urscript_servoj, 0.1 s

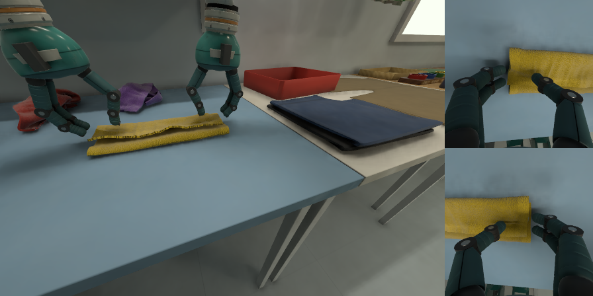R joints 123 58 -112 103 -79 53 -25, 514 -129 46, 7 10 -99, 0 -99 -10, 42, tips 0 -30 146, 12 29 147, -12 29 147. L joints 115 57 -99 101 -84 61 -24, 521 112 48, 8 -11 -99, -1 -99 11, 42, tips 0 30 146, 12 -29 146, -12 -29 146. Torso joints 411. Base. Head -20 35. Camera 182 -30 176, 77 -28 -58, -34 -94 0
servoj([2.1554, 1.0056, -1.9551, 1.7990, -1.3759, 0.9176, -0.4324]) # right
rq_move(169) # right
set_thumb([0.000, -0.030, 0.146]) # right
set_index([0.012, 0.029, 0.147]) # right
set_middle([-0.012, 0.029, 0.147]) # right
servoj([2.0031, 0.9936, -1.7218, 1.7607, -1.4742, 1.0624, -0.4123]) # left
rq_move(171) # left
set_thumb([0.000, 0.030, 0.146]) # left
set_index([0.012, -0.029, 0.146]) # left
set_middle([-0.012, -0.029, 0.146]) # left
set_torso([0.411])
set_base([0.000, 0.000, 0.0000])
set_head([-0.3492, 0.6188])

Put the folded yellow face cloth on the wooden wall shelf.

servoj([2.1502, 1.0025, -1.9569, 1.7972, -1.3811, 0.9126, -0.4290]) # right
rq_move(170) # right
servoj([1.9993, 0.9903, -1.7234, 1.7595, -1.4787, 1.0587, -0.4083]) # left
rq_move(172) # left
set_thumb([0.000, 0.029, 0.145]) # left
set_index([0.012, -0.028, 0.146]) # left
set_middle([-0.012, -0.028, 0.146]) # left
set_base([0.000, 0.000, 0.0002])
